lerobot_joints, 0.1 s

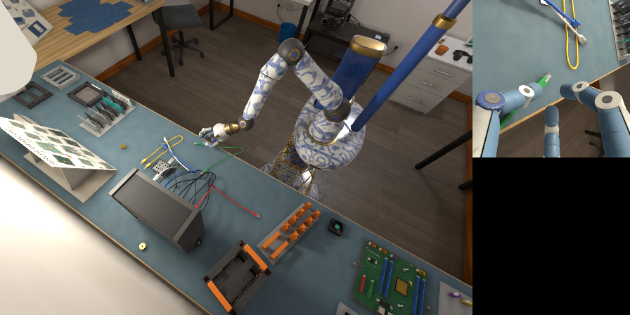R joints 83 47 32 117 34 -40 19, 354 -519 57, 28 -73 -63, -70 -60 39, 25, tips 0 -21 147, 17 10 147, -17 11 147. Torso joints 515. Base. Camera 896 -136 953, -49 -18 -85, -44 89 7
{"j1.pos": 83.1, "j2.pos": 46.9, "j3.pos": 32.3, "j4.pos": 116.8, "j5.pos": 34.3, "j6.pos": -39.9, "j7.pos": 19.4, "grip.pos": 18, "thumb_x.pos": 0.0, "thumb_y.pos": -20.9, "thumb_z.pos": 146.8, "index_x.pos": 17.5, "index_y.pos": 10.4, "index_z.pos": 146.7, "middle_x.pos": -17.4, "middle_y.pos": 10.6, "middle_z.pos": 146.7, "t1.pos": 514.9, "forward.pos": 0.0, "left.pos": 0.0, "turn_left.pos": 0.0}

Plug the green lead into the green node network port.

{"j1.pos": 82.8, "j2.pos": 47.6, "j3.pos": 31.8, "j4.pos": 116.0, "j5.pos": 34.5, "j6.pos": -39.2, "j7.pos": 19.0, "grip.pos": 18, "thumb_x.pos": 0.0, "thumb_y.pos": -21.5, "thumb_z.pos": 147.0, "index_x.pos": 17.0, "index_y.pos": 9.9, "index_z.pos": 146.8, "middle_x.pos": -18.0, "middle_y.pos": 10.8, "middle_z.pos": 146.3, "t1.pos": 514.9, "forward.pos": 0.0, "left.pos": -0.3, "turn_left.pos": 0.0}
